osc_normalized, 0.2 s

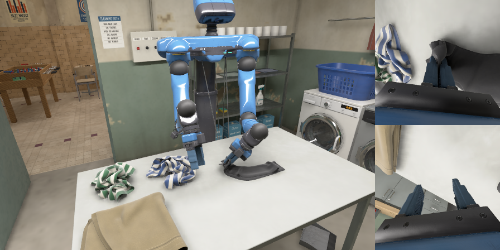R 688 -250 1001, 44 9 -89, -76 56 -32, 60. L 528 -62 883, -28 -52 -81, 49 65 -59, 8. Base. Camera 1395 -415 1476, -91 16 -39, 19 98 -3

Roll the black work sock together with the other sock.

[0.000, 0.000, 0.000, 0.000, 0.000, 0.000, -0.29, 0.030, 0.038, -0.027, -0.167, 0.130, -0.002, 0.88, 0.000, 0.000, 0.000]
